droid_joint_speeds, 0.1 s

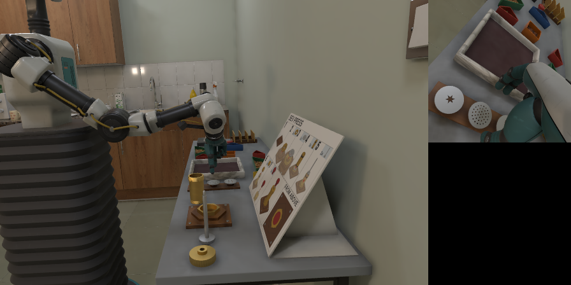R joints 44 -8 62 30 -99 -76, 562 -54 82, 0 -1 -100, 3 100 -1, 66, tips 15 6 124, 23 87 126, 6 87 125, -10 40 66, -21 40 59. Torso joints 391. Base. Camera 574 -1049 383, 0 98 -21, 100 -1 -5

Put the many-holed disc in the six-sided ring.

[-0.01, 0.00, -0.02, 0.00, 0.02, -0.02, 0.30, 0.000, 0.000, 0.000, 0.000, 0.000, 0.000, 0.000, 0.000, 0.000, 0.000, 0.000, 0.000, 0.000, 0.000, 0.000, 0.000, 0.000, 0.000, 0.00]
